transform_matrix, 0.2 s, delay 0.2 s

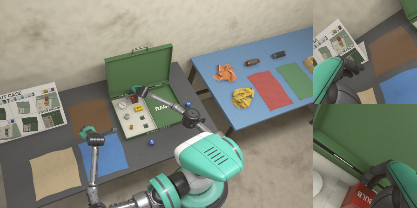R 737 -46 56, -1 0 -100, 99 -17 -1, 39, tips 16 17 124, 24 72 125, 6 71 125, -10 43 56, -22 42 51. L 481 363 284, 0 -1 -100, -100 0 0, 96, tips 15 12 123, 21 -106 124, 4 -106 125, -13 -107 122, -28 -104 102. Base. Camera -151 549 1637, 41 -37 -83, -53 -84 12
right matrix: 0.169 0.986 -0.011 0.737 0.986 -0.169 0.001 -0.046 -0.001 -0.011 -1.000 0.056; gripper: 0.039; thumb: 0.016 0.017 0.124; index: 0.024 0.072 0.125; middle: 0.006 0.071 0.125; ring: -0.010 0.043 0.056; little: -0.022 0.042 0.051
left matrix: 0.000 -1.000 0.001 0.481 -1.000 0.000 -0.010 0.363 0.010 -0.001 -1.000 0.284; gripper: 0.096; thumb: 0.015 0.012 0.123; index: 0.021 -0.106 0.124; middle: 0.004 -0.106 0.125; ring: -0.013 -0.107 0.122; little: -0.028 -0.104 0.102
base: 0.000 0.000 0.000

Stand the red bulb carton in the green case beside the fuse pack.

right matrix: 0.169 0.985 -0.012 0.738 0.986 -0.169 0.001 -0.046 -0.001 -0.012 -1.000 0.055; gripper: 0.054; thumb: 0.016 0.010 0.125; index: 0.024 0.081 0.126; middle: 0.006 0.081 0.125; ring: -0.010 0.042 0.060; little: -0.022 0.041 0.052
left matrix: 0.000 -1.000 0.000 0.481 -1.000 0.000 -0.010 0.363 0.010 0.000 -1.000 0.284
